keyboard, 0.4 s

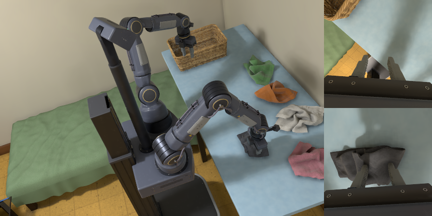R 160 1374 1059, -6 98 20, 25 21 -94, 45. L -106 1162 1617, 0 100 -1, 82 0 -57, 44. Base. Camera 2201, -15 68 71, 98 22 0

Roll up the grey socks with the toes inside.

R> a1 w2 x7
